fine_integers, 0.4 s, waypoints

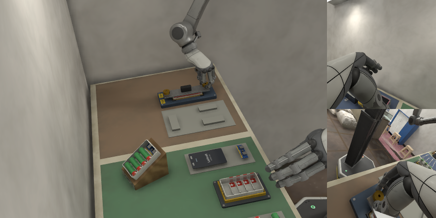R 187 -598 52, -1 0 -100, -1 100 0, 19, tips 15 29 134, 26 65 135, 6 63 135, -11 43 66. L 610 68 341, 53 -61 -59, -85 -35 -40, 104, tips 9 10 133, 25 -112 135, 7 -113 135, -11 -113 131. Base. Camera 1149 425 944, -48 -66 -58, -76 64 -10
18651,-59833,5214,121,-31316,62,1893,1500,2880,13390,2554,6475,13509,638,6310,13515,-1083,4329,6617,61018,6765,34063,20626,-16997,13446,10370,877,987,13310,2490,-11247,13484,652,-11254,13531,-1135,-11317,13131,0,0,0

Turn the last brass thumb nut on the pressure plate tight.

18832,-59871,5089,-14311,-27899,-36,410,1600,4580,12990,2438,5806,13301,602,5483,13188,-1084,4454,6135,61056,6767,34034,20650,-17006,13423,10370,877,986,13311,2493,-11248,13484,652,-11251,13532,-1135,-11317,13131,-6,19,0
